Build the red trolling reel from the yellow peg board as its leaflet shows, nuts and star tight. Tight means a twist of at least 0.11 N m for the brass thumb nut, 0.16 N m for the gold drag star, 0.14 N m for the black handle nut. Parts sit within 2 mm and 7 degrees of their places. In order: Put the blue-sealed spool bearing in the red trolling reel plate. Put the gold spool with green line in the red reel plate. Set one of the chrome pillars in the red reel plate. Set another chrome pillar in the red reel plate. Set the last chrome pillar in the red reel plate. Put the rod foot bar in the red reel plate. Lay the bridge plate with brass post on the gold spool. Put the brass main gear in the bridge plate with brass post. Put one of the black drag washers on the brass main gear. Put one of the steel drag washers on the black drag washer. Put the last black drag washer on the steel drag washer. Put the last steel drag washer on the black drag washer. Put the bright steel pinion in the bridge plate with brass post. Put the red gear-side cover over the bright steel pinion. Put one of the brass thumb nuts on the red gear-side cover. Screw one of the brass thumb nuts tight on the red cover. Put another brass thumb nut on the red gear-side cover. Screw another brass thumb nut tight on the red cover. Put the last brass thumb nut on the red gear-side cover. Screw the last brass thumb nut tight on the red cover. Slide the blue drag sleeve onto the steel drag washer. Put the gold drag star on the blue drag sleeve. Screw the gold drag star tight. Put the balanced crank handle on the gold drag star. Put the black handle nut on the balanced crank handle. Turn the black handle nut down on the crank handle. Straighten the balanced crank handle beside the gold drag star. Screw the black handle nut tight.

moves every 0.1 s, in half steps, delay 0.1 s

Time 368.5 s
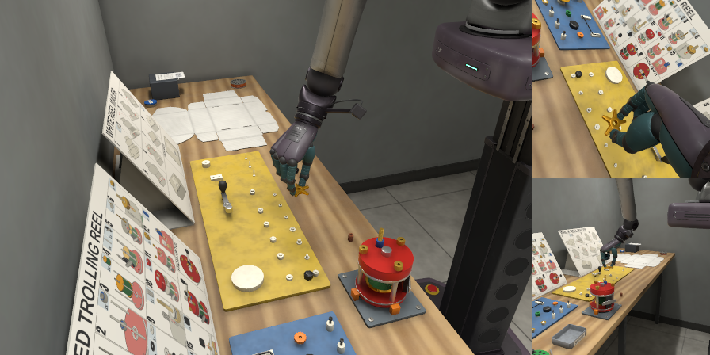C531 R515622439500600500434500424008t515529624i516560626m507545564r490543557l478542551e538493428

R584468391500502500500
R585468393500502500500t501511497e580454427
R584468391t501510497i501490497e587456427
R587468392499502498500t500506498i500494498m500500501
R584470396499502498500m500500502r500500501l501500501
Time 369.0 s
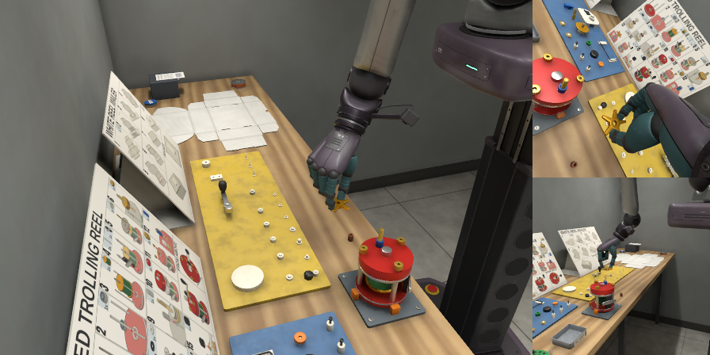C531 R532616416500600500433500425008t516529624i516560626m507545563r489543556l478541551e553483412

R581472402m500500503r500499502l501499502
R566482419500502500500
R546500444
R526512470
hold
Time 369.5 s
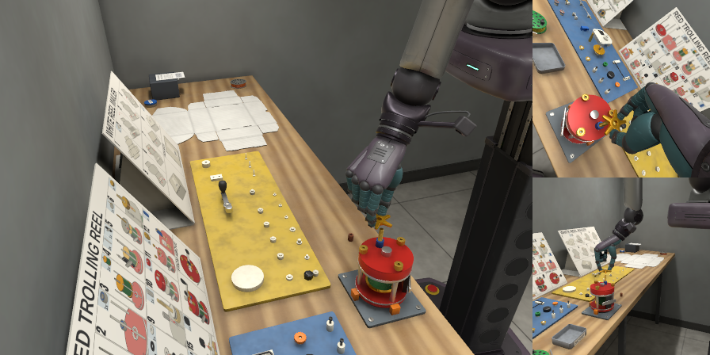C531 R546613399500600500432500426009t515529624i515560626m507545566r490542558l478541553e570476402

hold
hold
hold
R503502501499502498500
R504504502
R502506503
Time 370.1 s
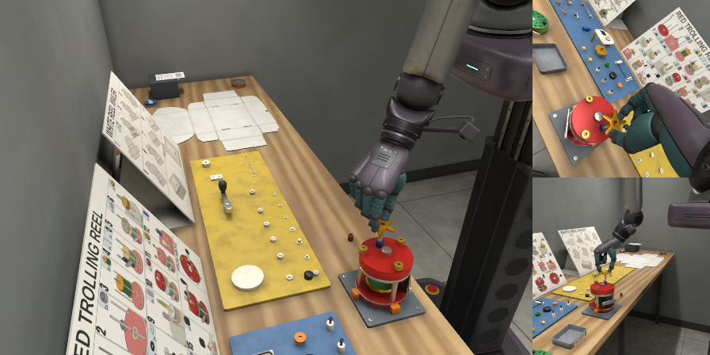C531 R546614398501600500432500427009t515529624i515560626m507545566r490542558l478541553e571477401

R500506504499500498500
R499504503
R499504503
R501504502
hold
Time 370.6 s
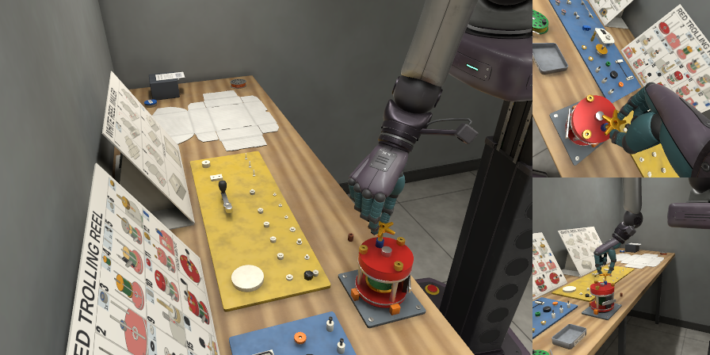C531 R546615398502600500432501427009t515529624i515560626m507545566r490542558l478540553e570479401

hold
Rt502509498i501492498
Rt502510498i501491498m500500499r500501499
Rt502511497i501490497l500501499
R501502502t502512497i502489496m500500498r500501498
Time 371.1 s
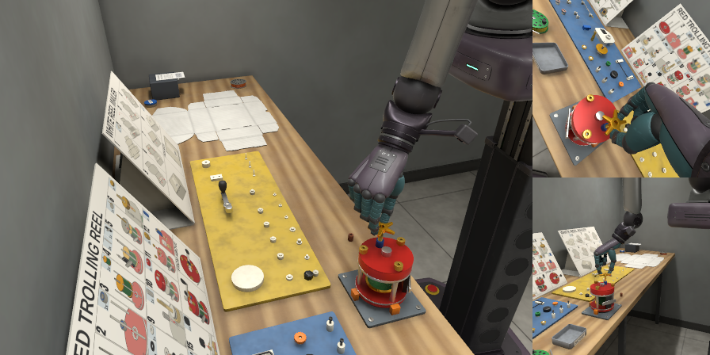C531 R546615398502600500432501427008t515529624i515560626m507545565r490542558l478540553e570479401

Rt502513497i502488496l500501498
Rt502512497
hold
Rm500500499
R501500502
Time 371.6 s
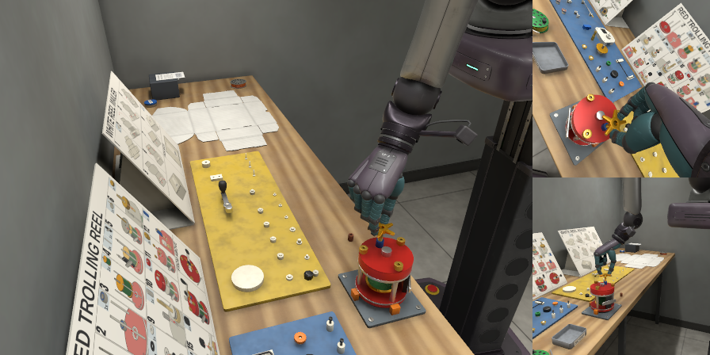C531 R546616398502600500432501427008t515529624i516560626m507545563r490543556l478542551e569479400

R502510503
R504520502
R504524502e499530482
R501520502
hold
hold
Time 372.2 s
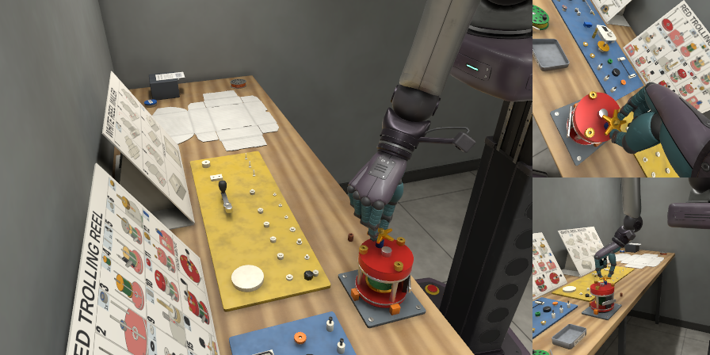C531 R546619398502600500432501427008t516529624i516560626m507545563r490543556l478542551e569483398

hold
R503500501
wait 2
Rt501509498i501492498
Rt500503499i500497499
Rt500499500i500501500
Rt500497500i499503500
Rt500495500i499505500
Rt501483500i500520499m500499505r500499502l501498504
